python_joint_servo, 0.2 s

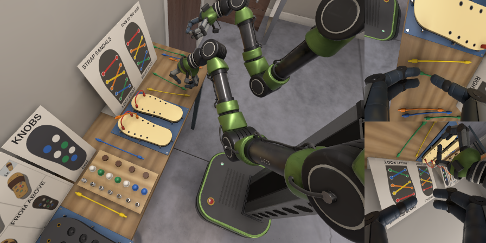R joints 38 9 124 40 -87 -125, 536 -331 1053, 51 75 -42, -69 65 33, 27, tips 0 -23 129, 12 21 130, -12 21 130. L joints -54 26 87 136 87 57, 498 -187 900, 17 3 -99, 97 19 17, 18, tips 0 18 129, 12 -17 131, -12 -17 131. Torso joints 589. Base. Camera 303 363 1586, 16 -46 -87, -93 -37 3
right.servo_j([0.669, 0.156, 2.162, 0.697, -1.527, -2.188])
right.gripper.move(0.027)
right.move_thumb(0.000, -0.023, 0.129)
right.move_index(0.012, 0.021, 0.130)
right.move_middle(-0.012, 0.021, 0.130)
left.servo_j([-0.942, 0.451, 1.521, 2.374, 1.524, 0.987])
left.gripper.move(0.018)
left.move_thumb(0.000, 0.018, 0.129)
left.move_index(0.012, -0.017, 0.131)
left.move_middle(-0.012, -0.017, 0.131)
torso.move(0.589)
base.move(0.000, 0.000, 0.000)

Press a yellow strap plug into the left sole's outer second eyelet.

right.servo_j([0.668, 0.154, 2.163, 0.696, -1.526, -2.187])
right.move_thumb(0.000, -0.022, 0.129)
right.move_middle(-0.012, 0.021, 0.131)
left.move_thumb(0.000, 0.018, 0.130)
